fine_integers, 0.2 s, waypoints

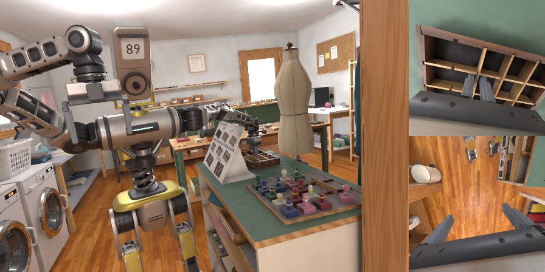R 378 -141 385, 0 0 -100, 0 100 0, 110. L -200 714 35, 1 0 -100, 98 -21 1, 14. Base. Camera 991 -157 447, -90 41 -17, 43 90 -12
37777,-14145,38547,2,-31413,-7,11000,-20036,71405,3541,24332,19719,79,1411,0,0,0

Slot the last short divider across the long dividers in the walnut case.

37776,-14146,38542,2,-31412,-7,11000,-20035,71408,4391,24329,19714,56,1411,1,0,0
